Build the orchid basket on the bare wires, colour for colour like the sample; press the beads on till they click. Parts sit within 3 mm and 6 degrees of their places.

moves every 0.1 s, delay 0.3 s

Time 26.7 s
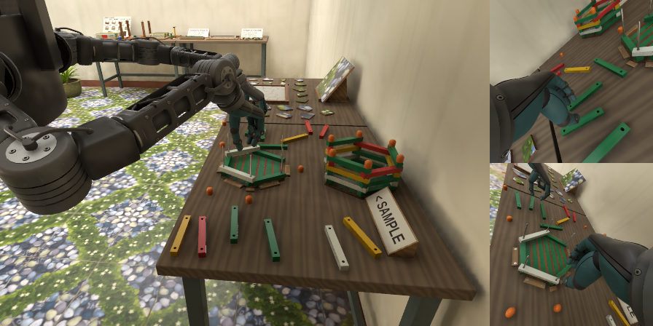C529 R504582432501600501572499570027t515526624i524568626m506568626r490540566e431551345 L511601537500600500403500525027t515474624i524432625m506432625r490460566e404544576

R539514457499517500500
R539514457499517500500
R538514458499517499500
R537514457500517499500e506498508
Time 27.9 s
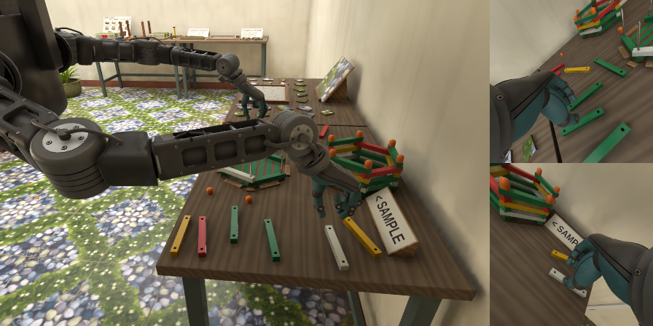C529 R550599381500600500600500508027t515526624i524568626m506568626r490540566e438551357 L511601537500600500403500525027t515474624i524432625m506432625r490460566e404544576

R500500500
hold
R499501501
R495512502
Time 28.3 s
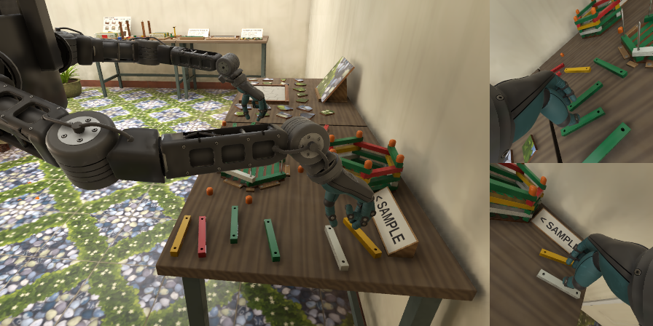C529 R554600376500600500600500503027t515526624i524568626m506568626r490540566e440550361 L511601537500600500403500525027t515474624i524432625m506432625r490460566e404544576

R490524503
R490529503
R493524501
R498517500
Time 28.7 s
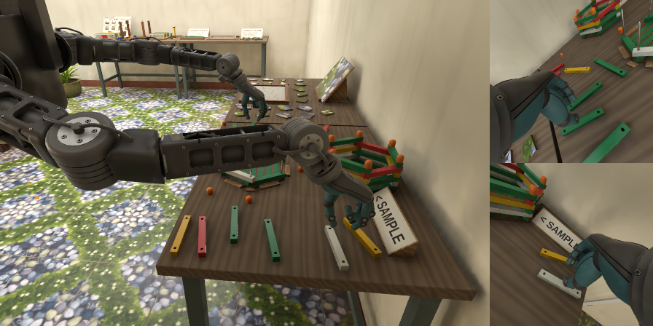C529 R553601377500600500600500503027t515526624i524568626m506568626r490540566e440551360 L511601537500600500403500525027t515474624i524432625m506432625r490460566e404544576

R500511500
R500506500
R500502500
hold
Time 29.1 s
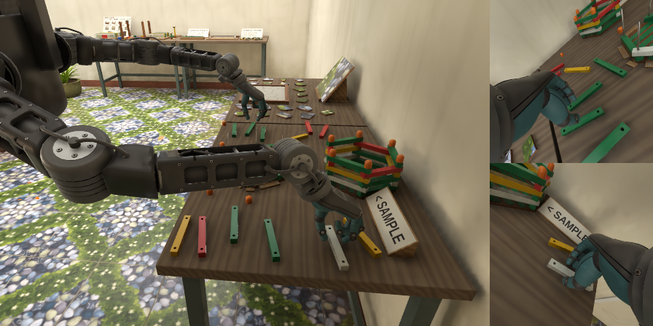C529 R550611377500600500600500503027t515526624i524568626m506568626r490540566e438555358 L511601537500600500403500525027t515474624i524432625m506432625r490460566e404544576

hold
hold
Rt500505500i500494500m500494500
hold
Rt500505500i500493500m500494500
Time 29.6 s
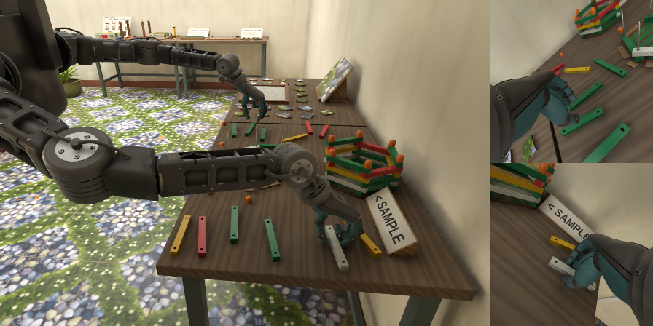C529 R550613377500600500600500503027t515526624i524568626m506568626r490540566e438556359 L511601537500600500403500525027t515474624i524432625m506432625r490460566e404544576

Rt500505500i500493499m500494499
Rt500504500i500493499m500494499
Rt500502500i500494500m500494500
Rt501505498i499498499m500498499
